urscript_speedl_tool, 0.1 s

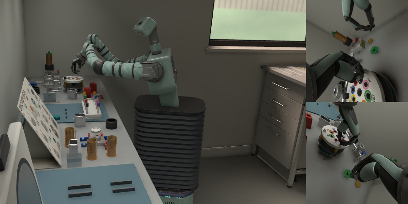R -479 569 2406, 0 100 0, -82 0 -58, 0, tips 14 34 105, 18 44 105, 3 44 104. L -490 591 2271, -10 99 -9, 85 4 -53, 9, tips 13 -29 104, 21 -51 106, 5 -50 105. Base. Camera 713, 2 32 95, 100 -6 0

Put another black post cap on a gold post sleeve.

speedl(in_tool([0.000, 0.000, 0.000, 0.00, 0.00, 0.00]), a=5) # right
rq_move(255) # right
set_thumb([0.000, 0.000, 0.000]) # right
set_index([0.000, 0.000, 0.000]) # right
set_middle([0.000, 0.000, 0.000]) # right
speedl(in_tool([0.004, 0.003, 0.031, 0.00, 0.00, 0.00]), a=5) # left
rq_move(255) # left
set_thumb([0.000, 0.000, 0.000]) # left
set_index([0.000, 0.000, 0.000]) # left
set_middle([0.000, 0.000, 0.000]) # left
set_base([0.000, 0.000, 0.00])
